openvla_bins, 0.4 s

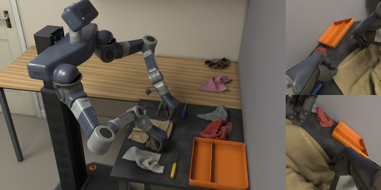R 87 260 1664, 5 82 58, 98 8 -19, 0, tips 14 41 125, 23 51 126, 4 51 125, -13 47 122, -28 49 109. L 148 126 1770, 0 87 49, -77 -31 56, 0, tips 15 -45 123, 21 -50 126, 6 -48 125, -12 -47 122, -28 -49 109. Base. Camera 1129, -1 -84 -54

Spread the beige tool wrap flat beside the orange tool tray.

126 116 122 128 128 127 0 128 128 128 128 128 128 128 128 128 128 128 128 128 128 128 128 128 128 128 128 128 0 128 128 128 128 128 128 128 128 128 128 128 128 128 128 128 128 128 128
